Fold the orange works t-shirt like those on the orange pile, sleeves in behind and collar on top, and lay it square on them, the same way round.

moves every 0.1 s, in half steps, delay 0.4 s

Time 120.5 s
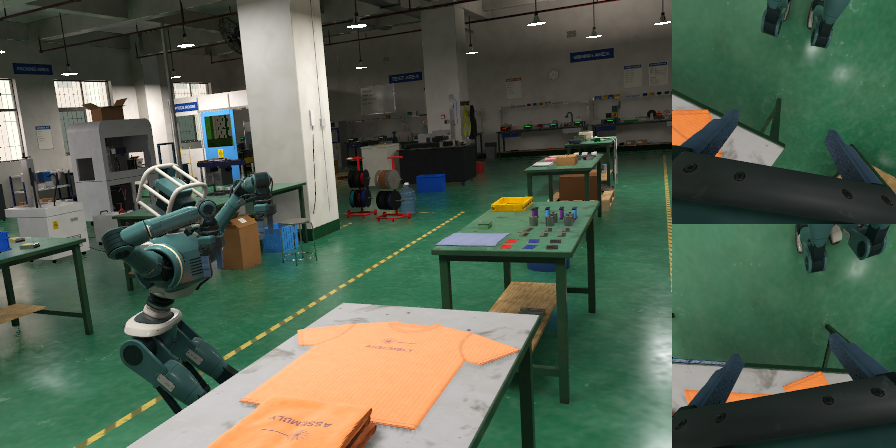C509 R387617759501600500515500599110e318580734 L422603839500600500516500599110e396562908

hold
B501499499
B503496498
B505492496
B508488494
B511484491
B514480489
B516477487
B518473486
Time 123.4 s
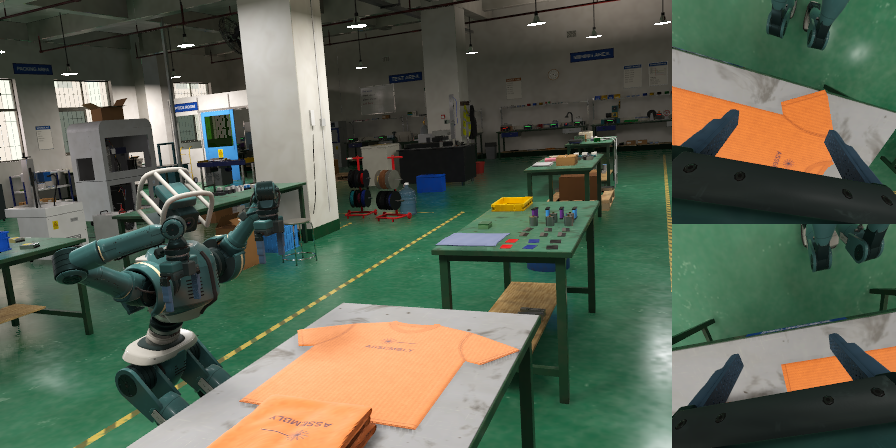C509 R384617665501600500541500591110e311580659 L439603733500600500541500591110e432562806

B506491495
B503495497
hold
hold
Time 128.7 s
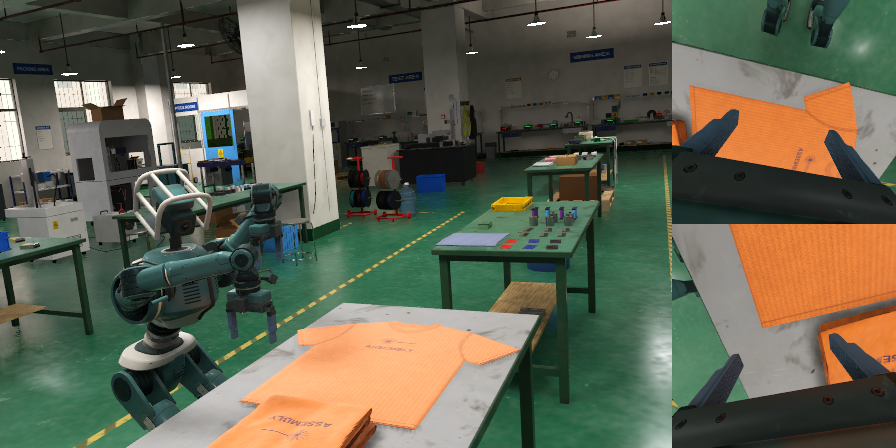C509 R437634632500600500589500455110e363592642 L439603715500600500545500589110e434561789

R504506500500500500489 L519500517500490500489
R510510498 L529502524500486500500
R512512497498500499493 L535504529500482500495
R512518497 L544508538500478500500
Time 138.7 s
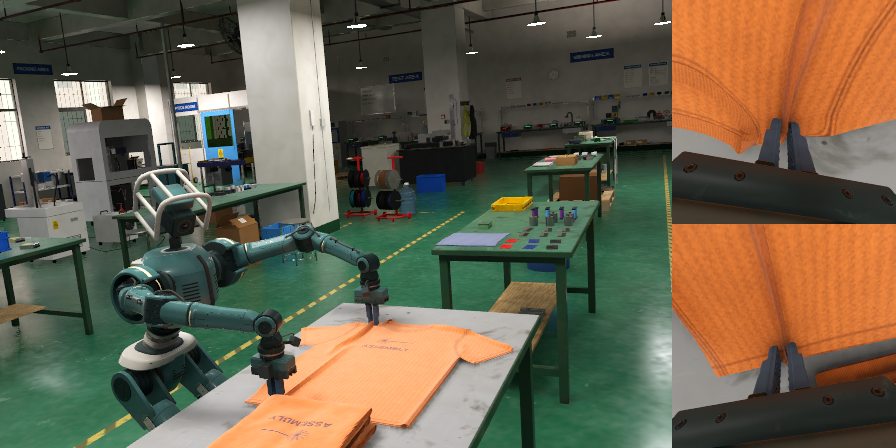C509 R448678627501600500589499455009e375612643 L517676767500600500411500545009e463604815

R501508498500500500503
hold
R501510498502500501495
hold
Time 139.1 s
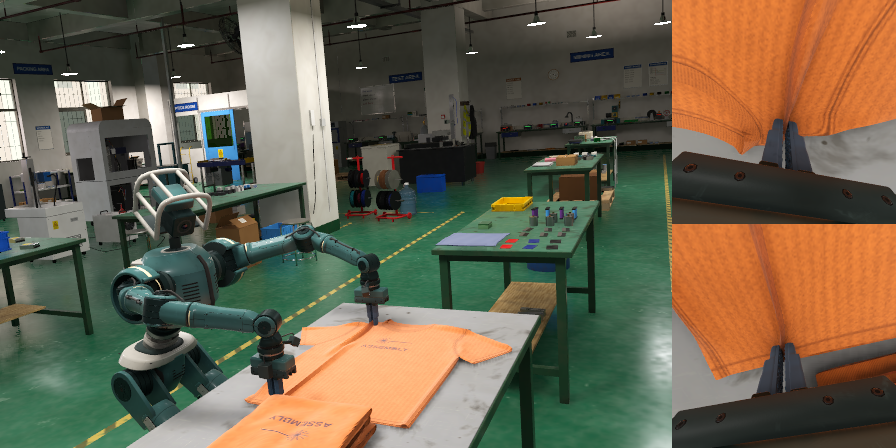C509 R448678627501600500589499455004e375612643 L517676767500600499411501545005e463604816

hold
hold
hold
hold
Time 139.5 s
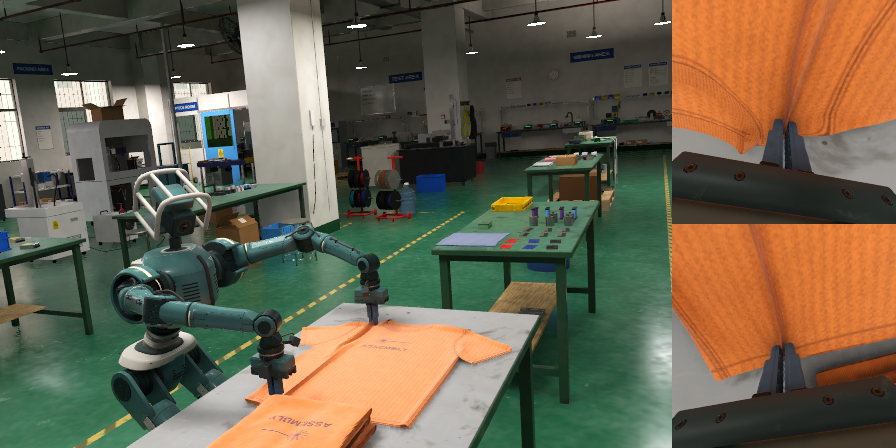C509 R448678627501600500589499455003e375612643 L517676767500600499411501545005e463604816

hold
R501508498
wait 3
L499508502
R499510497
hold
L502510501
hold
R501508498
R501508498499500502500
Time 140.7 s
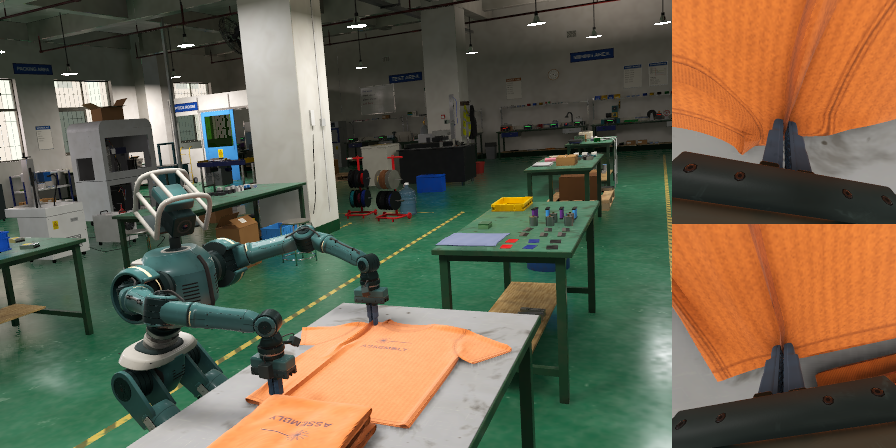C509 R448678627501600500589499455003e375612643 L517676767500600499411501545005e463604816

R501510498
hold
hold
hold
hold
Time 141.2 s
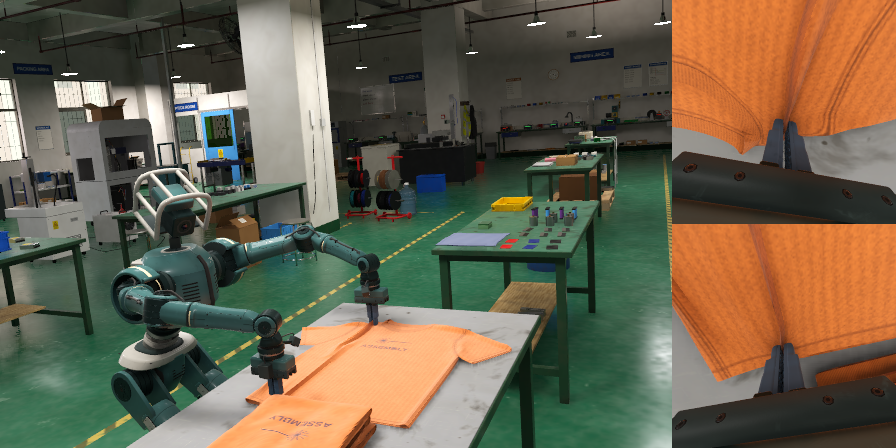C509 R448678627501600500589499455003e375612643 L517676767500600499411501545005e463604816

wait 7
R499508497
hold
L501508503
R501510498
L501510503502500501500
hold
hold
hold
hold
R499508497
hold
hold
hold
R501510498
hold
hold
